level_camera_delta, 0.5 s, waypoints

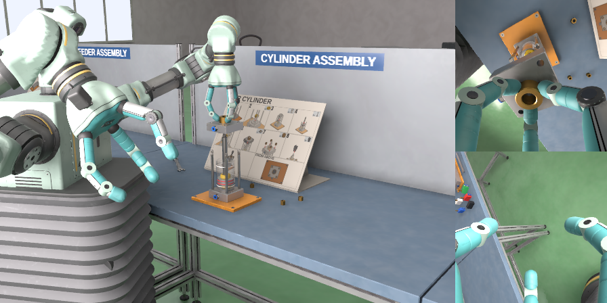R -119 197 670, 62 75 -24, -70 66 27, 86, tips 0 -51 147, 45 25 147, -45 25 147. L -11 249 1405, 0 100 0, 63 0 78, 25, tips 0 18 145, 18 -12 146, -19 -12 146. Base. Camera 504, 0 24 97, 100 2 0

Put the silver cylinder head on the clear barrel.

R500500500500500500501t500499500i500500500m499500500 L500539501499499500485t499482491i467513479m534516475 B500500500
